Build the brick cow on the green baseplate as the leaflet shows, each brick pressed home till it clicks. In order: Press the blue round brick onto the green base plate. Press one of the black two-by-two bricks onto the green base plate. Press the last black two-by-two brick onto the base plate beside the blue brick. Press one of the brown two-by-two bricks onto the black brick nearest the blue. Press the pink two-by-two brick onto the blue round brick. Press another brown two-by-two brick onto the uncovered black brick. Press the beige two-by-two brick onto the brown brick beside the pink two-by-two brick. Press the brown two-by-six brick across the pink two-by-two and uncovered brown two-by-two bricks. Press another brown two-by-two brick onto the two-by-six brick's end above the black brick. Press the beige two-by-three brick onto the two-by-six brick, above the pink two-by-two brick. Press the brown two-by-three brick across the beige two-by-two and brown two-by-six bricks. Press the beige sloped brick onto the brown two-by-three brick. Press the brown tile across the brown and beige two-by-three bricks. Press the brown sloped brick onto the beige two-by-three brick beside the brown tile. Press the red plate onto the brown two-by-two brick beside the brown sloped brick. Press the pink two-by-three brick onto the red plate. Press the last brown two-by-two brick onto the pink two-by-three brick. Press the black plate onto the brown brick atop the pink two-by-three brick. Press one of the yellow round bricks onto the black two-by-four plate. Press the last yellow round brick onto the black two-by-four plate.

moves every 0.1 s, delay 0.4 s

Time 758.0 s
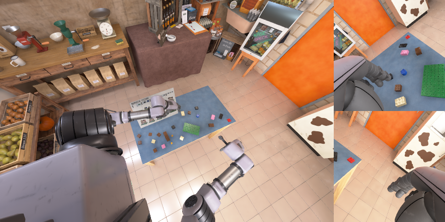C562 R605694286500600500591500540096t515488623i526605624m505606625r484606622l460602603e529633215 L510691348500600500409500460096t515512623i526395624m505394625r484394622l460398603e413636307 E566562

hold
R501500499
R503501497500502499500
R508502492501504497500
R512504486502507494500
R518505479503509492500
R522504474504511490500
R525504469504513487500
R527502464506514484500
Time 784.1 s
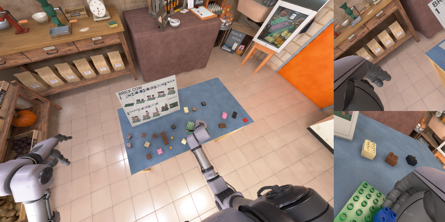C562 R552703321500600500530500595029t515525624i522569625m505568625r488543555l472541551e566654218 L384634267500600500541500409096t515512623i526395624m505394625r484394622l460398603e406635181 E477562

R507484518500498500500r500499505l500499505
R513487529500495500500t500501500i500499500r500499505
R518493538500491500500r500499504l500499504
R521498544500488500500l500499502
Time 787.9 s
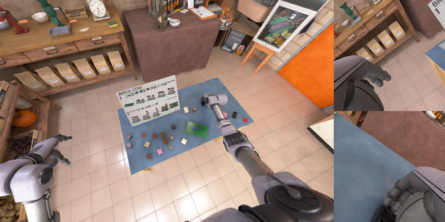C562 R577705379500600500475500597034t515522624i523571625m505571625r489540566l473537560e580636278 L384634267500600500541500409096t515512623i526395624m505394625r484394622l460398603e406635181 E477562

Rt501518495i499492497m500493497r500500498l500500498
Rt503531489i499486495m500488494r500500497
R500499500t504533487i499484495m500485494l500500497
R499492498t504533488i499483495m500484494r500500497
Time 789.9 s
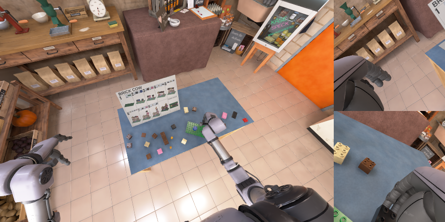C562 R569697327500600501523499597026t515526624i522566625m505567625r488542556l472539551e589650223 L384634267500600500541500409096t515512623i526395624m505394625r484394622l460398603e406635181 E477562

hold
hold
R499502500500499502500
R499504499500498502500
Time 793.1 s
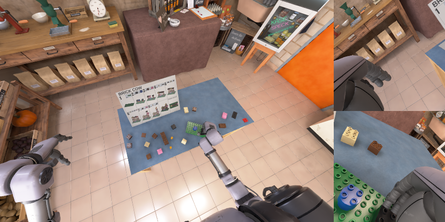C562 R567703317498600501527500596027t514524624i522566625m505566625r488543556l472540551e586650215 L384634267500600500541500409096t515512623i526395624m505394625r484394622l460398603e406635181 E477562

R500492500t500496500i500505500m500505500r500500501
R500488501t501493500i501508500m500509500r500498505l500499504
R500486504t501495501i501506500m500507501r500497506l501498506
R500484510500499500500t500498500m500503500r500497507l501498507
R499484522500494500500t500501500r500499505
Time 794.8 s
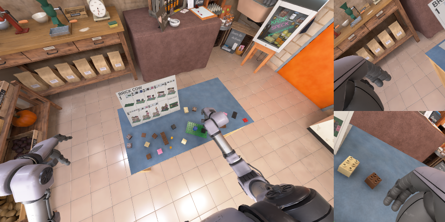C562 R567691338500600500498500600042t515518624i523575626m505575625r489540566l473538559e594648237 L384634267500600500541500409096t515512623i526395624m505394625r484394622l460398603e406635181 E477562

B491527499
B488538499
B485547499
B483554498
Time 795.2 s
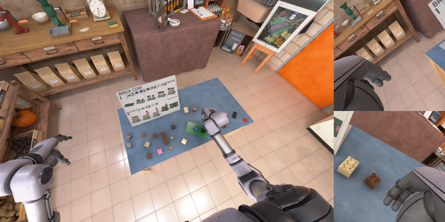C562 R566691337500600500499500600042t515518624i523575626m505575625r489540566l473538559e592648235 L383634266500600500540500409096t515512623i526395624m505394625r484394622l460398603e404635180 E477562

B481560498
B480563498
B479564498
B479564497
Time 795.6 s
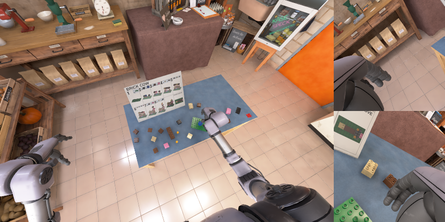C561 R566691337500600500502500600042t515518624i523575626m505575625r489540566l473538559e590648235 L381634272500600500538500407096t515512623i526395624m505394625r484394622l460398603e400636185 E477562

B480562497
B482557498
B483552499
B486542499
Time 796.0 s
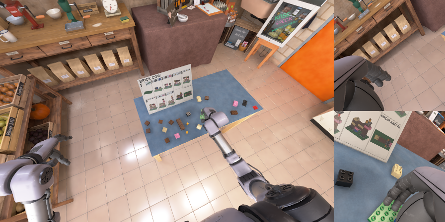C562 R563691334500600500500500600042t515518624i523575626m505575625r489540566l473538559e588647232 L379633265500600500539500408096t515512623i526395624m505394625r484394622l460398603e400635179 E477562

B489533499
B493522499
B497511499
hold
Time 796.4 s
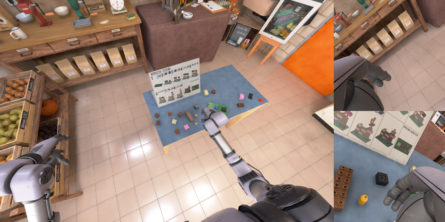C562 R570694332500600500500500600042t515518624i523575626m505575625r489540566l473538559e596651230 L386636264500600500539500408096t515512623i526395624m505394625r484394622l460398603e407638178 E477562

hold
hold
hold
hold
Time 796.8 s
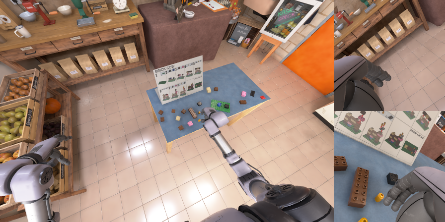C561 R572691341500600500500500600042t515518624i523575626m505575625r489540566l473538559e597647239 L388633272500600500539500408096t515512623i526395624m505394625r484394622l460398603e409635186 E477562

hold
R500501509500498500500
R500503520500494500500t500501500
R501505534500489500500
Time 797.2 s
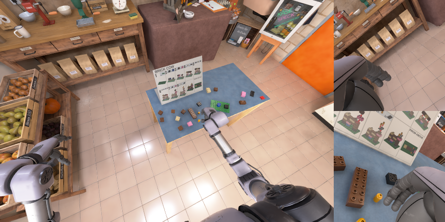C561 R571691341500600500500500600042t515518624i523575626m505575625r489540566l473538559e597647239 L387633271500600500540500408096t515512623i526395624m505394625r484394622l460398603e408635185 E477562

R501507543500484500500
R501508549500479500500
R501508552500476500500
R501507551501477500500
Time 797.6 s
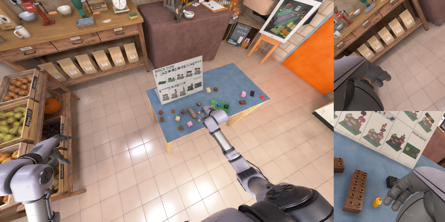C561 R572692348500600500491500600041t515519624i523575626m505575625r489540566l473538559e596646246 L387633271500600500540500408096t515512623i526395624m505394625r484394622l460398603e408635186 E477562

R501506546501481500500
R500505535501487500500
R500503523501493500500
R500502511500497500500
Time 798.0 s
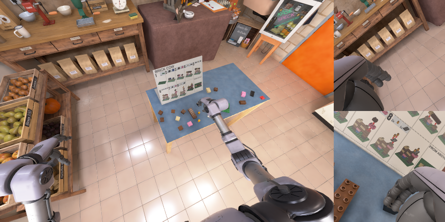C561 R572696369500600499461501592041t515519624i523575626m505575625r489540566l473538559e591641267 L388633271500600500540500408096t515512623i526395624m505394625r484394622l460398603e409635185 E477562

R500501504500499500500
hold
hold
R500507500
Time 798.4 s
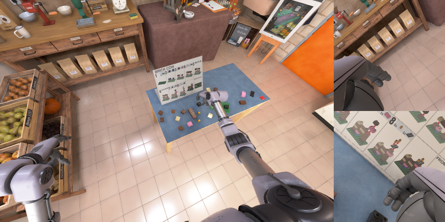C561 R572697380500600500449500586041t515519624i523575626m505575625r489540566l473538559e585635281 L388633271500600500540500408096t515512623i526395624m505394625r484394622l460398603e409635185 E477562

R500513501500501500500
R499516500
R499514500
R500511500
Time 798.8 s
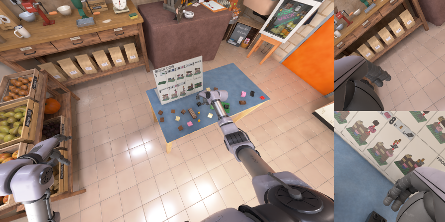C561 R572698380500600500449500586041t515519624i523575626m505575625r489540566l473538559e584634281 L388633271500600500540500408096t515512623i526395624m505394625r484394622l460398603e408635185 E477562

R500506500
R500503500
hold
hold
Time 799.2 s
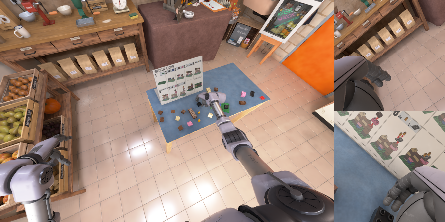C561 R572704380500600500449500586041t515519624i523575626m505575625r489540566l473538559e582634283 L388633271500600500540500408096t515512623i526395624m505394625r484394622l460398603e408635185 E477562

hold
Rt500503500i500496500m500497500
Rt500504500i499494500m500496500
Rt500504500m500496500
Rt500504500i499494499m500496500
Rt500503500i499494499m500496500
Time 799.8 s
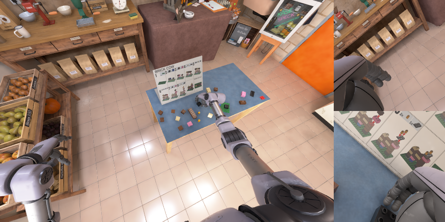C561 R572705380500600500449500586041t515519624i523575626m505575625r489540566l473538559e581634283 L388633271500600500540500408096t515512623i526395624m505394625r484394622l460398603e408635185 E477562

Rt500503500i500495500m500496500
Rt500499500i500501500m500496500
Rm500496500
Rt501507499i500496499m500498499
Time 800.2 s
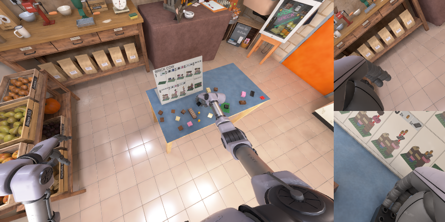C561 R572705380500600500449500586031t515523624i522568625m505570625r489540566l473538559e581634283 L388633271500600500540500408096t515512623i526395624m505394625r484394622l460398603e408635185 E477562

Rt502522494i499489497m500493497r500500497l500500498
Rt503533489i499483495m500488494
Rt503534488i499483495m500485494r500500497l500500497
R501496500i499482494r500500497
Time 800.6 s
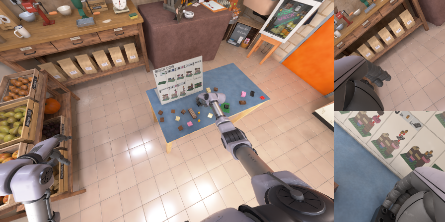C561 R572705380500600500449500586031t515522624i522568625m505566625r489540566l473538559e581634283 L388633271500600500540500408096t515512623i526395624m505394625r484394622l460398603e408635185 E477562

R504488500r500500497l500500498
R512482500500504500500l500500498
R524480500500511500500r500500497l500500498
R534483500500520500500
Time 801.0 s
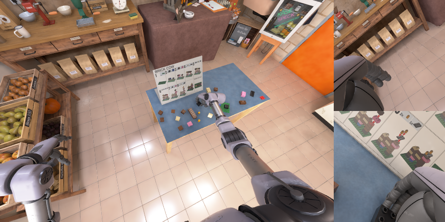C561 R572705380500600500449500586026t514526624i522566625m505567625r489540563l473538557e582634283 L388633271500600500540500408096t515512623i526395624m505394625r484394622l460398603e408635185 E477562

R539487499500528500500r500501497l500501498
R539492499500533500500
R538495499500534500500
R538500500500532500500t505532488r500501499l500501498
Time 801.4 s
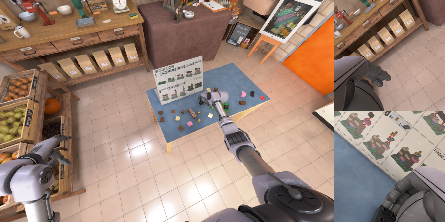C561 R577699380500600500456500590026t514526624i522566625m505567625r489540560l473538555e587635280 L387633271500600500540500408096t515512623i526395624m505394625r484394622l460398603e408635185 E477562

R536508500500527499500
R528514500500520499500
R516517499r500501499l500501499
R506515500500503500500
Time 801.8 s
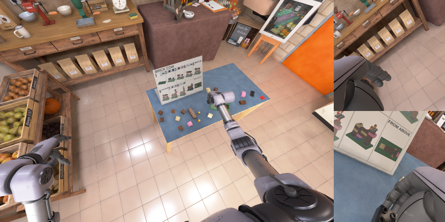C561 R595694380499600500504500600026t514526624i522566625m505567625r488541557l473539553e593636275 L387633271500600500540500408096t515512623i526395624m505394625r484394622l460398603e408635185 E477562

hold
R500502500
hold
hold
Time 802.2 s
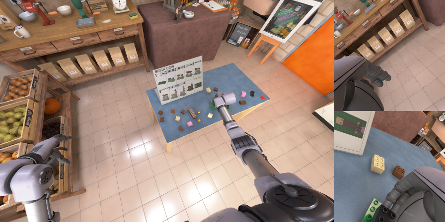C561 R605700380500600500527500596026t515526624i522566625m505566625r488542556l472540551e592635277 L388633271500600500540500408096t515512623i526395624m505394625r484394622l460398603e408635185 E477562

hold
R501500499
R503501497501499501500
R503502497
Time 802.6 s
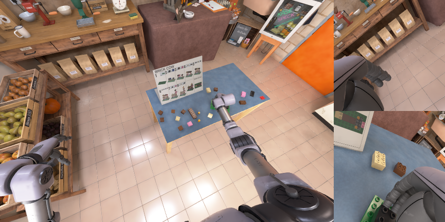C561 R605701380500600500527500596026t515526624i522566625m505566625r488543556l472540551e591635277 L388633271500600500540500408096t515512623i526395624m505394625r484394622l460398603e408635185 E477562

R503503498
R501504499
R500503499
R499502498
hold
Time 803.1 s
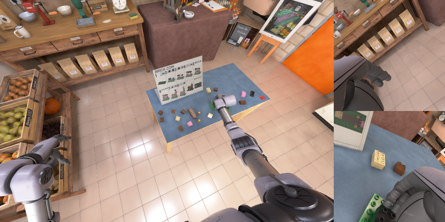C561 R606701379499600501526500597026t515526624i522566625m505566625r488543556l472540551e593635276 L388633271500600500540500408096t515512623i526395624m505394625r484394622l460398603e408635185 E477562

R500501500
R501501502
hold
R500501501
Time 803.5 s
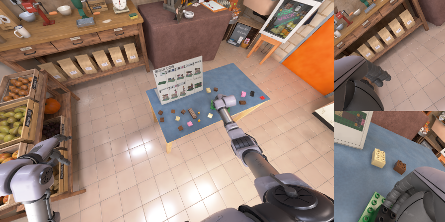C561 R606702379499600501526499597026t515526624i522566625m505566625r488543556l472540551e593636275 L388633271500600500540500408096t515512623i526395624m505394625r484394622l460398603e408635185 E477562

R499503499
R499505499
R499508498
R499510497
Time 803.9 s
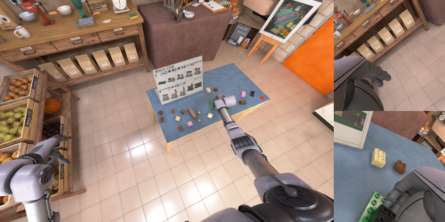C561 R606702379499600501526500597026t515526624i522566625m505566625r488543556l472540551e592635276 L388633271500600500540500408096t515512623i526395624m505394625r484394622l460398603e408635185 E477562

hold
hold
R499505498
R499502498
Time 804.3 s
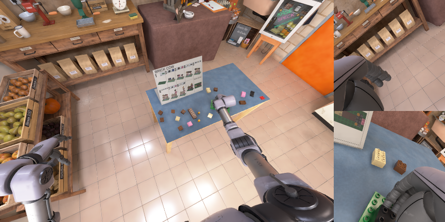C561 R606703379499600501526499597026t515526624i522566625m505566625r488543556l472540551e592636276 L388633271500600500540500408096t515512623i526395624m505394625r484394622l460398603e408635185 E477562

hold
hold
hold
R500501499t502517496i499491498m500493498
Rt500501500i500499500m500499500
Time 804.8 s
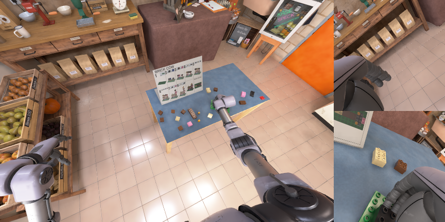C561 R606703379499600501526499597026t515526624i522566625m505566625r488543556l472540551e592636276 L388633271500600500540500408096t515512623i526395624m505394625r484394622l460398603e408635185 E477562

R500500499t500499500i500501500m500501500
hold
R500499500t500500499i500501500m500501500
R500497500t500499500
R500492500t500496500i500505500m500505500
R500488500t500493500i501507500m500507500r500498505l500499504
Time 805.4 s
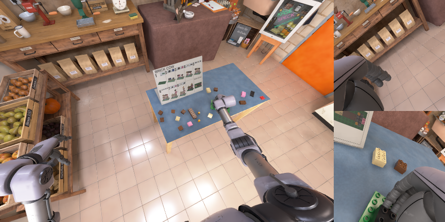C561 R606703379499600501526500597030t515523624i522568625m505568625r488543556l472540551e592635276 L388633271500600500540500408096t515512623i526395624m505394625r484394622l460398603e408635185 E477562

R495486499t500495500r500499505l501497505
R487486497500499501500t500498500m500503500r500499505l501498506
R474489494500494501500r500499506l500499505
R462493491500488500500
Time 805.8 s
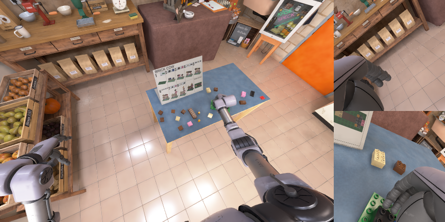C561 R606700379499600501526499597037t515520624i523572625m505572625r488542557l472540551e594635275 L388633271500600500540500408096t515512623i526395624m505394625r484394622l460398603e408635185 E477562

R452498488500482500500t500501500l500500502
R447501486499476500500
R446502487499472500500r500500501
R446503487500469500500
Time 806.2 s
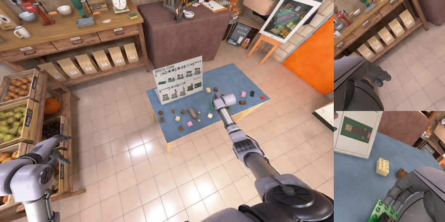C561 R596696377499600501518499598043t515518624i523575625m505575625r489540564l473538558e594638271 L388633271500600500540500408096t515512623i526395624m505394625r484394622l460398603e408635185 E477562

R446503487500468500500
R446503486500468500500
R445502487500469500500
R446503487500471500500
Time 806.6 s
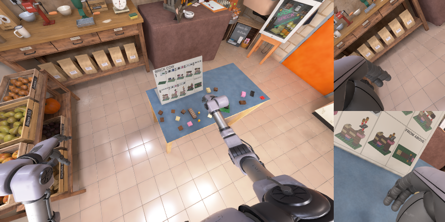C561 R574696371499600500480500598042t515518624i523575625m505575625r489540566l473538559e589642267 L387633271500600500540500408096t515512623i526395624m505394625r484394622l460398603e408635186 E477562

R449502488500475500500
R456502490499481500500
R468502493499488500500
R478501495500493500500
